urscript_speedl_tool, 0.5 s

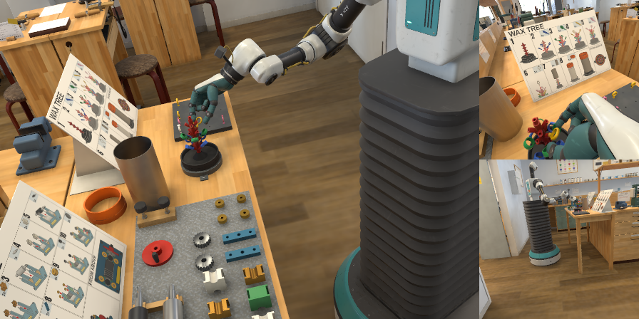R -224 666 1087, -34 71 -61, -84 6 53, 14, tips 15 27 124, 15 68 125, 7 44 69, -10 40 61, -22 40 55. Base. Camera 1657, -10 60 79, 99 16 0

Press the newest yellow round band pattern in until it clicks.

speedl(in_tool([-0.001, -0.003, -0.040, -0.18, 0.02, 0.01]), a=5)
rq_move(240)
set_thumb([0.000, 0.013, 0.000])
set_index([0.000, -0.009, 0.000])
set_middle([-0.002, -0.002, 0.009])
set_ring([0.000, 0.000, 0.009])
set_little([0.002, -0.002, 0.008])
set_base([0.000, 0.000, 0.000])
